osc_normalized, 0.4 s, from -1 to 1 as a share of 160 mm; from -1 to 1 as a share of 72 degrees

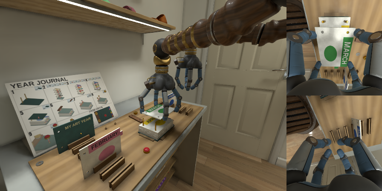R 508 -248 986, 0 0 -100, 45 -89 0, 34, tips 0 -27 179, 27 0 179, 0 27 179, -27 0 178. L 550 -15 909, 0 1 -100, 71 71 1, 150, tips 0 88 179, 80 -1 179, 2 -81 179, -83 2 179. Base. Camera 249 504 1168, 59 -75 -30, -79 -61 -1

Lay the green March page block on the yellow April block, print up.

[-0.003, 0.006, 0.003, 0.000, 0.000, 0.000, 0.65, 0.000, 0.000, 0.000, 0.000, 0.000, 0.000, 0.000, 0.000, 0.000, 0.000, 0.000, 0.000, -0.002, 0.007, 0.007, 0.000, 0.000, 0.000, -0.38, 0.000, 0.000, 0.000, 0.000, 0.000, 0.000, 0.000, 0.000, 0.000, 0.000, 0.000, 0.000, 0.000, 0.000, 0.000]
